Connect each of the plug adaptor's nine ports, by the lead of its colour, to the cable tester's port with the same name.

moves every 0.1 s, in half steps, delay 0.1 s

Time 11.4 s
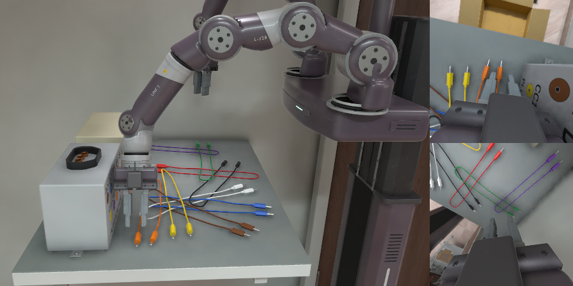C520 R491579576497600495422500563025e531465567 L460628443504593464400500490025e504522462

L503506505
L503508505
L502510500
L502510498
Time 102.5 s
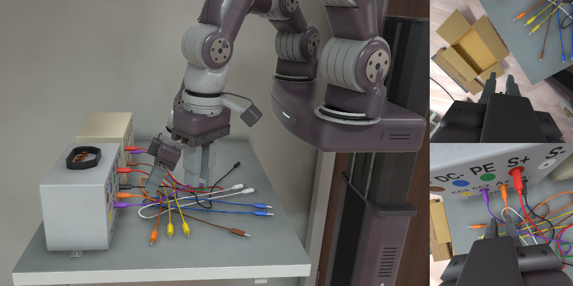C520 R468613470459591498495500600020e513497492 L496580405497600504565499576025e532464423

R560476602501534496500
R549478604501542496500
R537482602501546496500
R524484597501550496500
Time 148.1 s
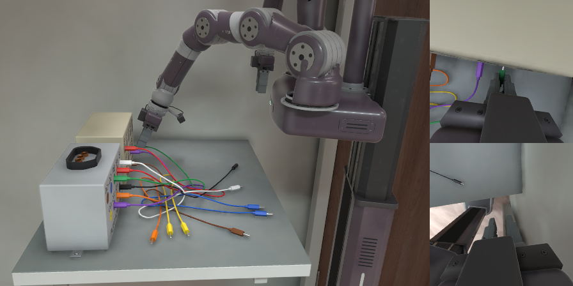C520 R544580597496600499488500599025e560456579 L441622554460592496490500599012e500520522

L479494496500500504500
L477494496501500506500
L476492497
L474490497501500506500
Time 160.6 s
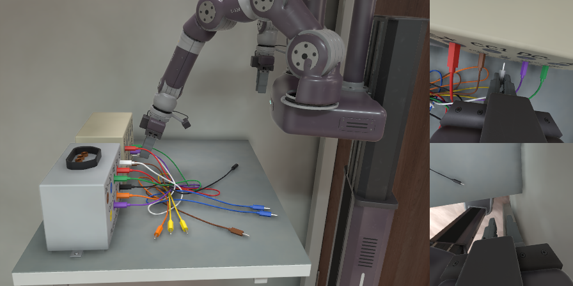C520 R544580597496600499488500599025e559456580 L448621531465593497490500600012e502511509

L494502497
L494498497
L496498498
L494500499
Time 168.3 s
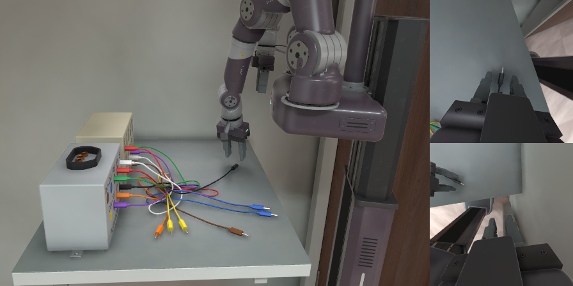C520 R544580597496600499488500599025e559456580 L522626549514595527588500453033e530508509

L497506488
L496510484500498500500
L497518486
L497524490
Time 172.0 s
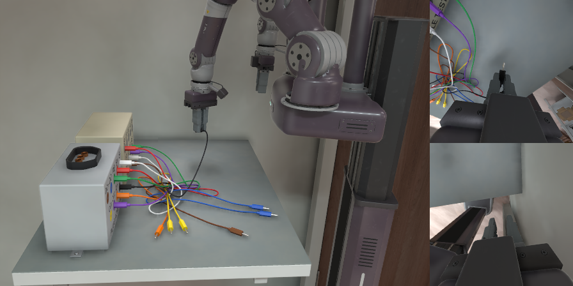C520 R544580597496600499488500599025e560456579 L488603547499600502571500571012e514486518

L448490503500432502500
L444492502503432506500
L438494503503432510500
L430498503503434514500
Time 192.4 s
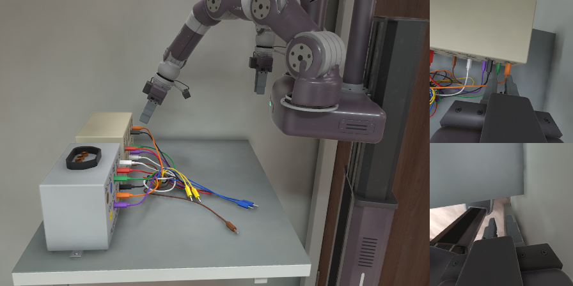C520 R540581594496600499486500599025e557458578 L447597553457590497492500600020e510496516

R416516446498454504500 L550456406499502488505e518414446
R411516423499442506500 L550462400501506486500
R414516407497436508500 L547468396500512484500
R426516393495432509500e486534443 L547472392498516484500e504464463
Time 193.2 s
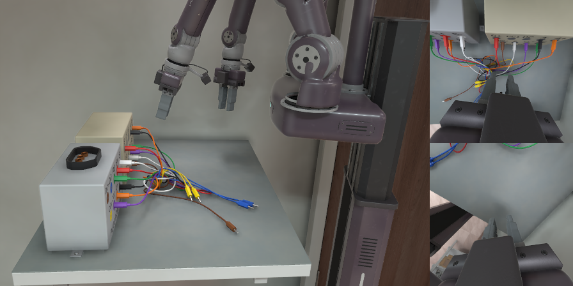C520 R511589560493599491420500560025e541467563 L466583515473596503509499600025e516470492

R496518384490432503500 L527482393497528486500
R509518391490432503500 L521484393495530488500
R520518399490432503500 L515484392495530488500
R531520410490432501500 L512484388495530490500
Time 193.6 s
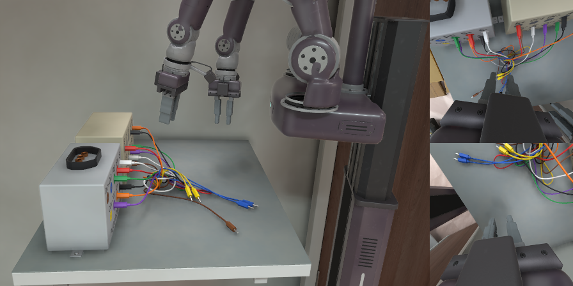C520 R510594533499598483400500507025e539475550 L472579489484599506532500595025e518463475

R538522418490432499500 L512486384495532492500
R545524427490430497500 L520490381493534493500
R549528434490430497500 L526490381493534493500
R548532439492432497500 L532492382493536495500
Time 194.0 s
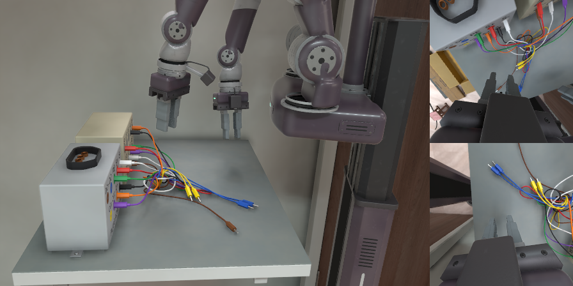C520 R519600516510597479409501458025e539482541 L475577465491599506554499584025e520462463

R542534439491432495517 L536496384494536497500
R529540433493436495500 L535500392494534497500
R514548426493444495500 L530502402496534496500
R500556424496460496500 L520506419496530496500
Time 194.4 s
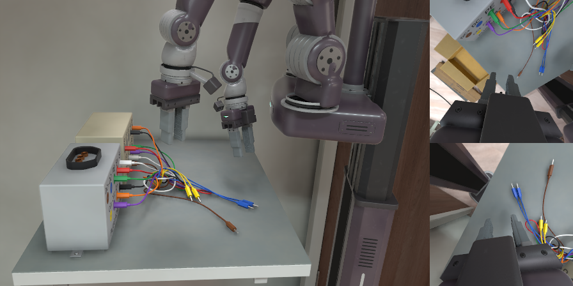C520 R526608502523596484439501420042e536492529 L482576441495600506573499568025e523462452

R490558427496478498500 L509510437496522498500
R490556443496490500500 L498512460496514498500
R492552463 L494512481498508498500
R496542480 L495506492
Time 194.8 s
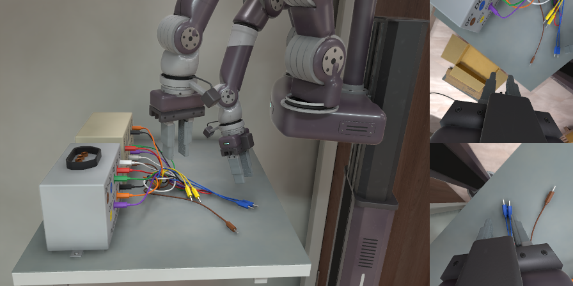C520 R524621488527595486452501412042e532506519 L483579429498600505583499556025e520465447

R499530492
R500514498
R502504500
hold
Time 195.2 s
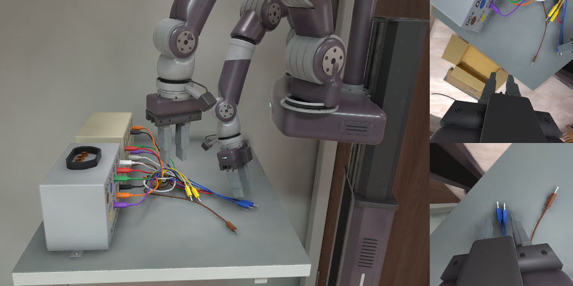C520 R524626486527595485452500412042e531510518 L482579428498600505583499556025e520465447

R502498502500500500500
hold
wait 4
R502500504 L504496504
hold
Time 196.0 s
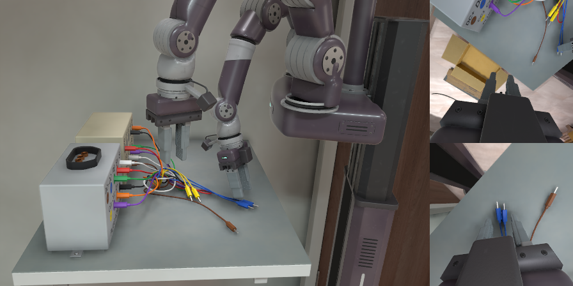C520 R524626486527595485452500412042e531510518 L482579428498600505583499556025e520465447

L502498504
hold
R502498502
R502498502500500500497
R506498499
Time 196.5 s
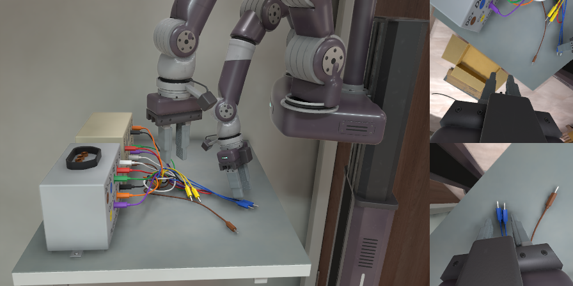C520 R524626486527595485452500412041e531510518 L482579429498600505583499556025e520465447

R510498499500500500497
R516500496500502500500
R521500494500504500497
R527500491
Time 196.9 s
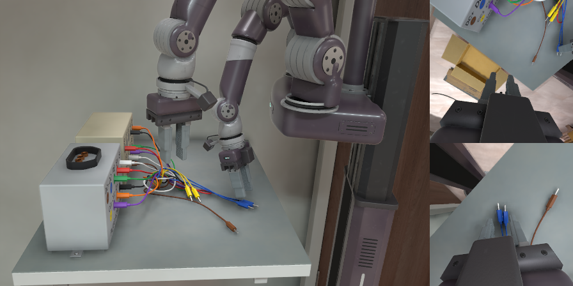C520 R526626485527595485451500413033e533509517 L482579429498600505583499556025e520465447

R531502489498504500497
R535506486
R533510488500502500497
R525516491500502500500
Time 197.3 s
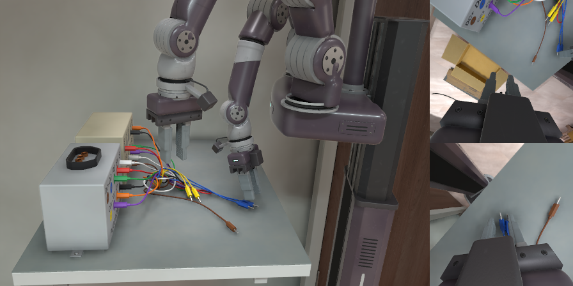C520 R533627483526595484449500414027e536510515 L482579429498600505583499556025e520465447

R517522494500502498497
R510522499
R504518502498500500497
R500512502
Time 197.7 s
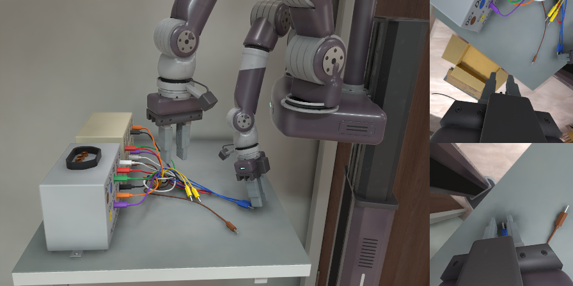C520 R536632481527595484448501414021e537514513 L482579428498600505583499556025e520465447

R500506502500500500497
hold
R502504502500500500497
hold
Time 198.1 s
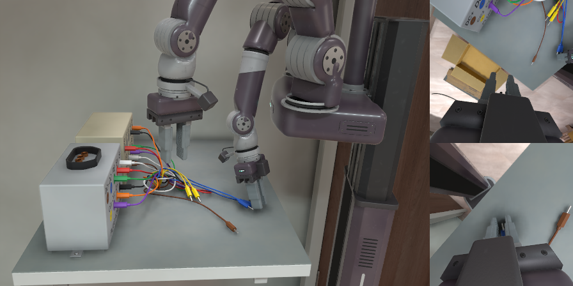C520 R535633481527595484448500414015e537515513 L483579429498600505583499556025e520465447

R502504504500500500497
hold
R502504504502500500497
hold
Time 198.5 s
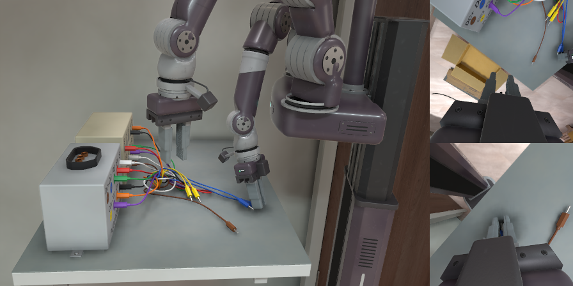C520 R535633481526595483449499414008e537515513 L482579428498600505583499556025e520465447

R502504504500500500497
hold
hold
R502500502
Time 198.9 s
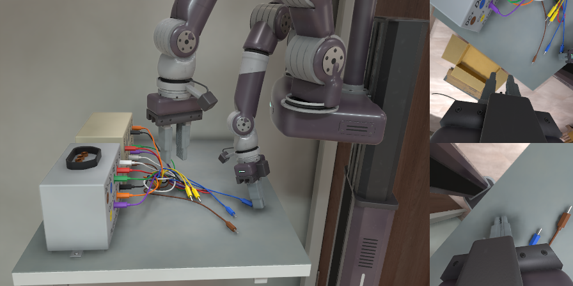C520 R535633481526595484449500414003e537515513 L482579429498600505583499556025e520465447

hold
hold
R506496501
R510494501
R509488509
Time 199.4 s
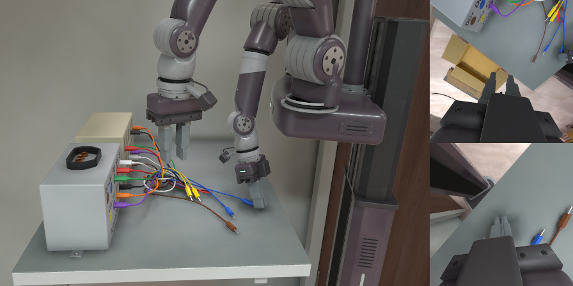C520 R536633481526595484449500414003e538515513 L482579429498600505583499556025e520465447

R504486522500496500500
R498488536500490500500
R492490543500484500500
R489496547502482500500
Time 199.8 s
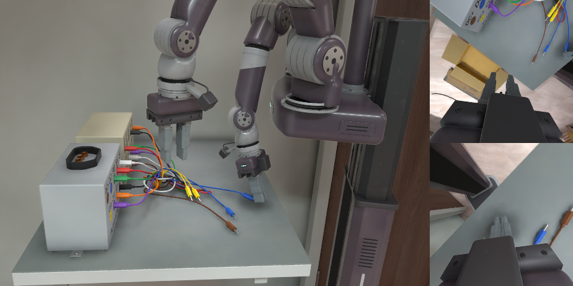C520 R536631488527595485454499411003e537512517 L482579429498600505583499556025e520465447

R487502548502480500500
R492506541500482500500
R497510530500486500500
R502512518
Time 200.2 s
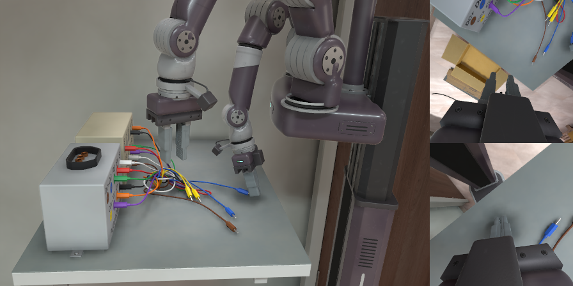C520 R534632495529595489465500406003e534512520 L482579429498600505583499556025e520465447

R505510508
hold
hold
hold
R502500500500500500522
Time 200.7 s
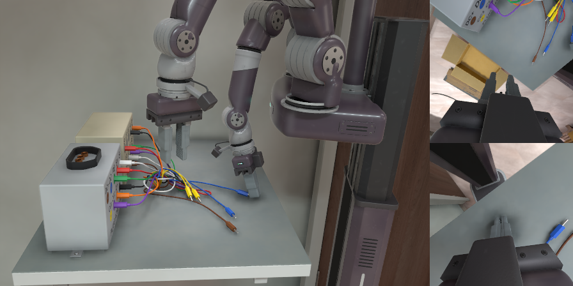C520 R534633497529595490467500406003e534514521 L482579428498600505583499556025e520465447

hold
R502494502
R500488502
R494480505
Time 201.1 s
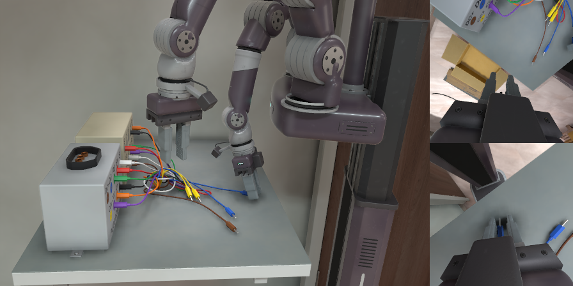C520 R534633497529595490467500406025e534513521 L482579428498600505583499556025e520465447

R486474505
R479472510
R471474513500500500517
R469480513
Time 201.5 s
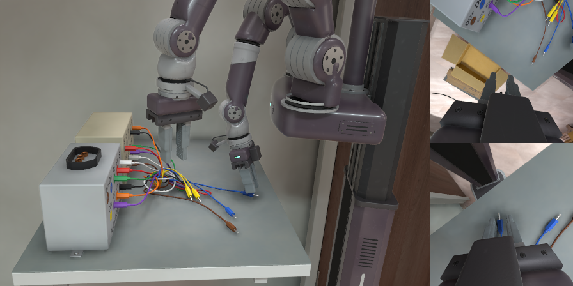C520 R530628498529595489467500406025e532508523 L482579429498600505583499556025e520465447

R473488511
R483496508
R490502505
R496502504
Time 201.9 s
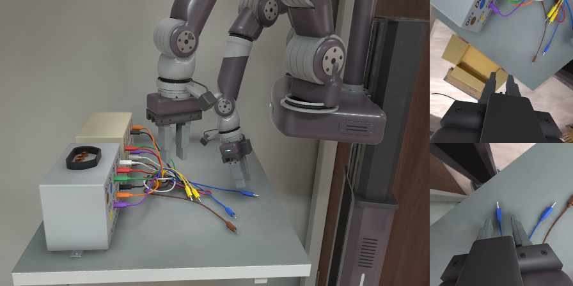C520 R525626500530595490467500406042e530508525 L482579429498600505583499556025e520465447

hold
hold
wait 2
R504500502500502502483
R508500501500504502500
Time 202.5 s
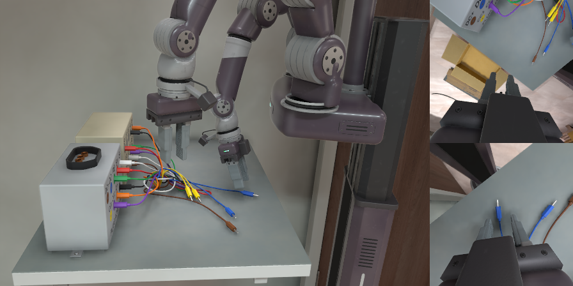C520 R524626500529595490466500406042e530508525 L482579429498600505583499556025e520465447

R514502503500508500500
R519508504500510500500
R516516502500508500500
R512522503500504500500
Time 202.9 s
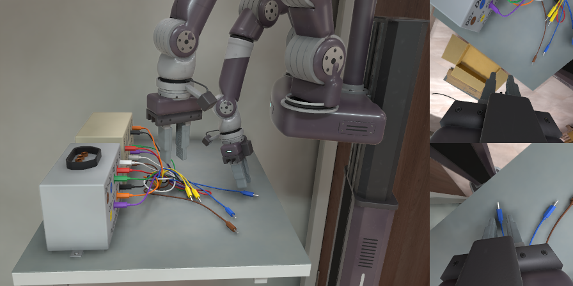C520 R527628500528595488461500408025e531509525 L482579429498600505583499556025e520465447

R508524501
R504522502
R502516502
R500510502
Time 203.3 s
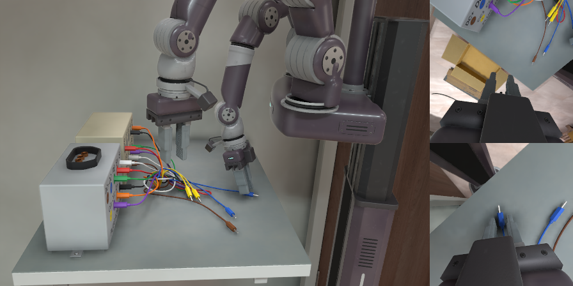C520 R528633500528595488460501408025e530513524 L482579428498600505583499556025e520465447

R502508502
R502506502
hold
R502504502500500500475
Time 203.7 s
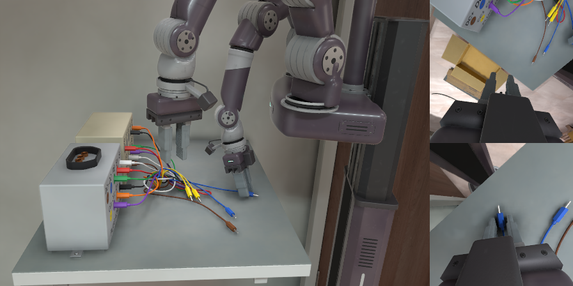C520 R528634500528595488460500408025e530514524 L482579429498600505583499556025e520465447

hold
hold
hold
hold
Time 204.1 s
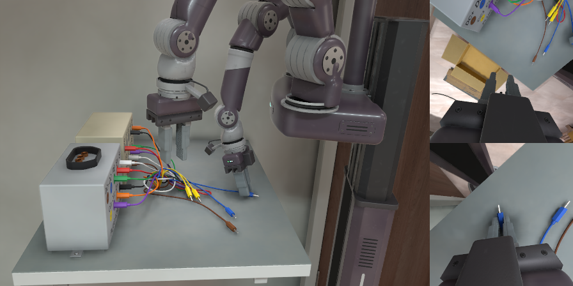C520 R528634500528595488460500408012e530514524 L482579428498600505583499556025e520465447

hold
hold
R502490504
R500476502500500502500
R494458503
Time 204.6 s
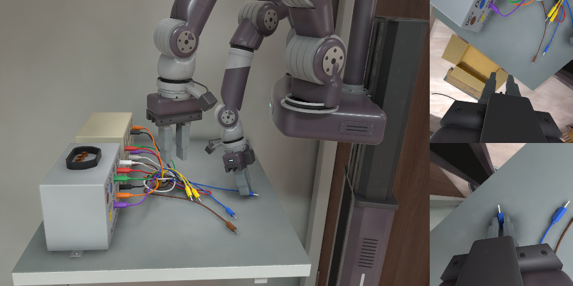C520 R527632500527595488460500408012e531512524 L482579429498600505583499556025e520465447

R491446507502500502500
R479434514502508504500e499440514 Le500498498
R466428520505522506500
R454434525505542508500
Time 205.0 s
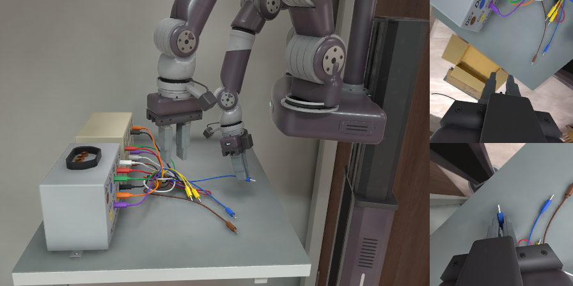C520 R523618503523596487453499412012e531499528 L482579428498600505583499556025e520465447

R451446527507558507500
R451458527507564507500
R452468525507566505500
R456474525506568503500
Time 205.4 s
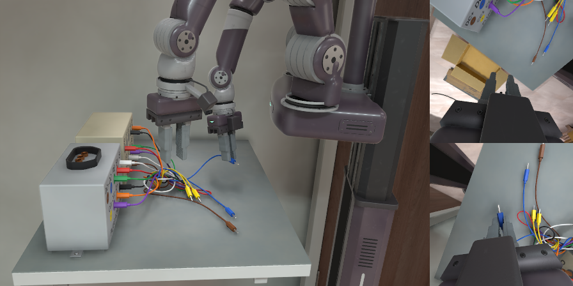C520 R512609508512598483419500442012e531490535 L482579429498600505583499556025e520465447

R456478525506568503500
R456482525506566501500
R458484524504566502500
R458484524504566502500
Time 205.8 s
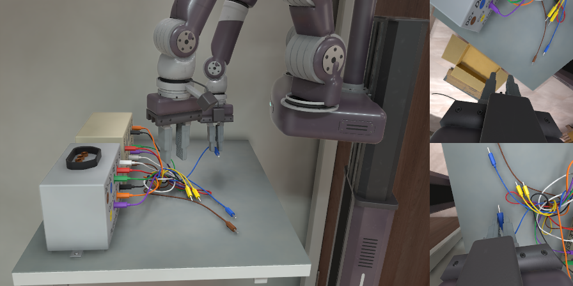C520 R502605513502599483401500488012e529486538 L482579428498600505583499556025e520465447

R458486524502568502500
R457488527502568500500
R457490527502568500500
R457492527502566502500
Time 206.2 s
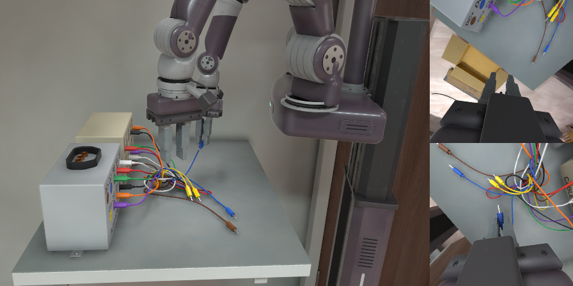C520 R492602518495599485407501538012e525484540 L482579429498600505583499556025e520465447

R455492527500566502500
R453494529498568502500
R451494529498568502500
R449496530498568504500
